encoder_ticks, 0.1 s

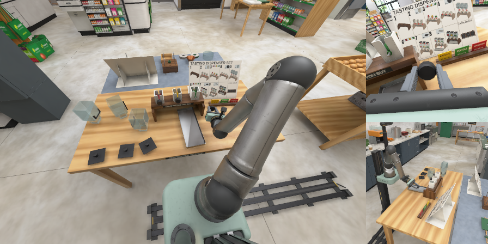R joints 45 40 24 144 -12 -72 -6, 523 -141 149, 95 -15 -27, -20 -96 -17, 37. Torso joints 588. Base. Camera 6 138 741, 59 -10 -80, -16 -99 0
2558,2505,2324,3684,1913,1229,1985,37,588,0,0,2048

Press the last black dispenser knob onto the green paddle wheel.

2515,2571,2348,3676,1882,1098,1973,27,588,0,0,2048
